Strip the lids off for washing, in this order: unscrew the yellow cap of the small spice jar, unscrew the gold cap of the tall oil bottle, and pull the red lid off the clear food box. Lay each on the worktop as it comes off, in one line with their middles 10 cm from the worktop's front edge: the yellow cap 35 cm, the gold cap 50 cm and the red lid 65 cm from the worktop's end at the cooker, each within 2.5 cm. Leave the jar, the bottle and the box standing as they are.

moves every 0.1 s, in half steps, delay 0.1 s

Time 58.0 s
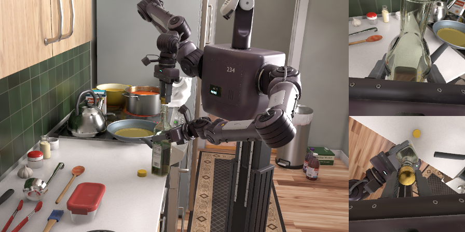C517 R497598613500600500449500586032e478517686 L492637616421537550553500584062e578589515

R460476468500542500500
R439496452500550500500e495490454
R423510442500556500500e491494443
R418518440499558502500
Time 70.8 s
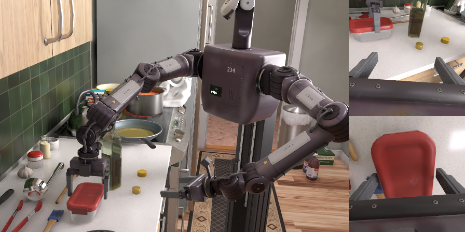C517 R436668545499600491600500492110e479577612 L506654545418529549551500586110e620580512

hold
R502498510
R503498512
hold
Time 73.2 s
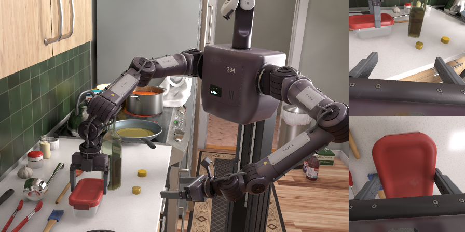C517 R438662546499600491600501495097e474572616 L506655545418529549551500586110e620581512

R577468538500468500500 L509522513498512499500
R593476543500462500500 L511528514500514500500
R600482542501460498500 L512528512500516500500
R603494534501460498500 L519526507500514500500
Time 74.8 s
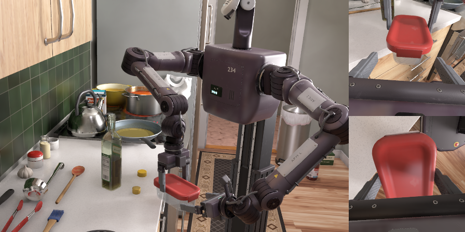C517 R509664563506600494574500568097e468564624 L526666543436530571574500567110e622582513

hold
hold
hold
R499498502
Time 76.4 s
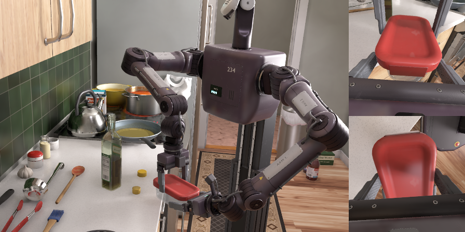C517 R508664562506600493574500567097e468564624 L516670554436530571574500567110e614588512

L495502511
hold
L499498502
hold
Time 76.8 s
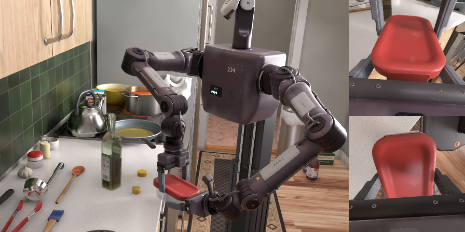C517 R509664562506600493574500567097e468564624 L515671555436530571574500567110e613589512

hold
hold
L501498503500500500460
L501498503500500500460
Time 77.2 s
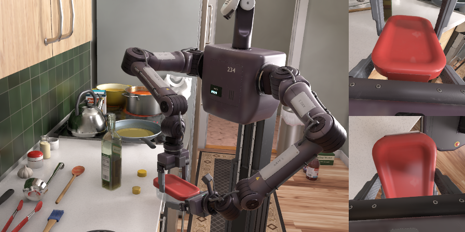C517 R509664562506600493574500567097e468564624 L514671555436530571574500567110e612589512

L501498503500500500460
hold
L501500503500500500460
L501500503500500500460
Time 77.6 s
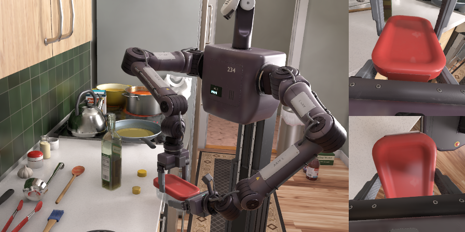C517 R509664562506600493574500567097e468564624 L515671555436530571574500567084e613589512

L501498503498500499460
L501498503498500499490
L500498504500500500490
L498498504500500500490
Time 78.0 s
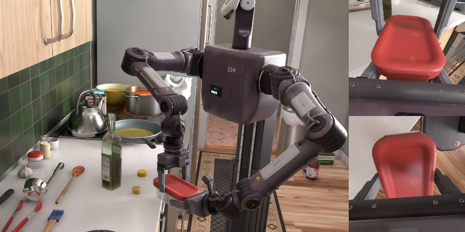C517 R509664562506600493574500567097e468564624 L515671555436530571574500567078e613589512

L499498502
hold
hold
hold
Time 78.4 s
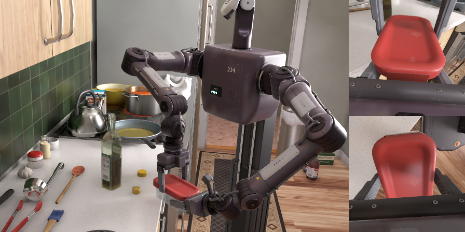C517 R508664562506600493574500567097e468564624 L515671555436530571574500567078e613589512

hold
R501494503
R501490503
R501482503
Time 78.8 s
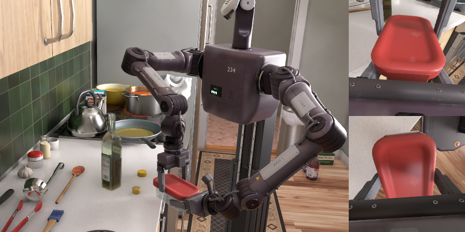C517 R508664562506600494574500567097e468564624 L515671555436529571574500567078e613589512

R500474504
R500472504
R500474504
R501480503
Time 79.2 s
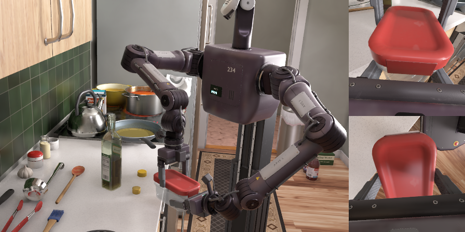C517 R509659562506600493574500567097e468561625 L515671555436530571574500567078e613589512

R499488502
R499494502
hold
R500498504
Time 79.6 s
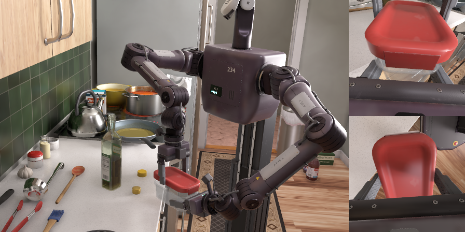C517 R509657562506600493574500567097e468560625 L515671555436530571574500567078e613589512

hold
R501496503
R501490503
R498480504
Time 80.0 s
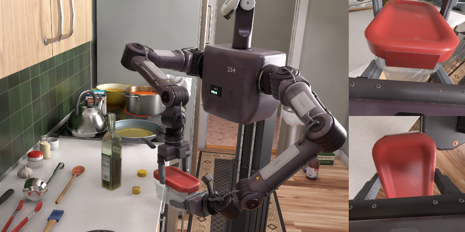C517 R509656562506600493574500567097e468560625 L515671555436530571574500567078e613589512

R487468499500502500500
R472462494500506500500
R445466486500510500500
R421476477500514500500
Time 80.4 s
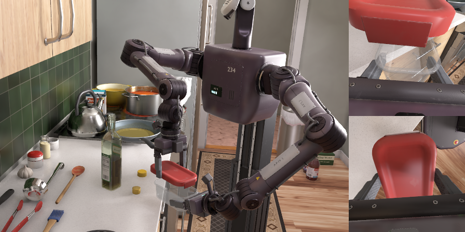C517 R504649561506600493576500565097e467557627 L515671555436530571574500567078e613589512

R406484470500516500500
R402488468500518500500
R408496471499520502500
R420508472499522502500
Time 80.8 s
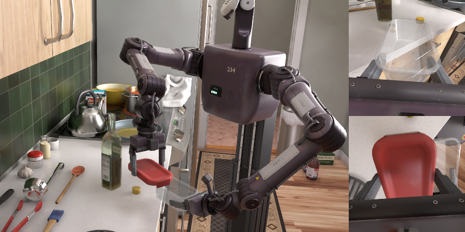C517 R483646553505600493584499554097e466555628 L514671555436530571574500567078e612589512

R443536476499526502500
R468566479497532501500
R485586480497536501500
R492590483499534502500
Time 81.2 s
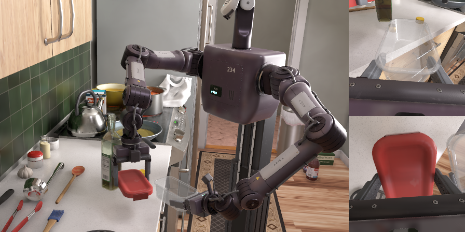C517 R472657547503600492594500535097e468561624 L515671555436530571574500567078e613589512

R499578488499526502500
R502560496498516499500
R502546501
R501536503
